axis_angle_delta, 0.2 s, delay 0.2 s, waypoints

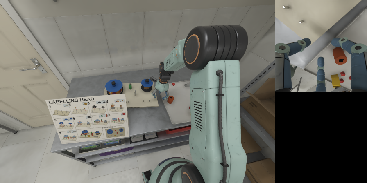R 498 -71 934, 0 1 -100, 13 -99 -1, 53, tips 0 -34 146, 30 17 146, -30 17 146. Base. Head -12 50. Camera 44 194 1564, 63 -14 -76, -21 -98 0

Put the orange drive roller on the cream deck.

position: -1.2 -7.8 -0.7; rotation: -0.99 -0.12 -0.07 0.6; gripper: 5.3; thumb: 0.0 0.0 0.0; index: 0.0 0.0 0.0; middle: 0.0 0.0 0.0
base: 0.0 0.1 0.0
head: -0.2 -0.1
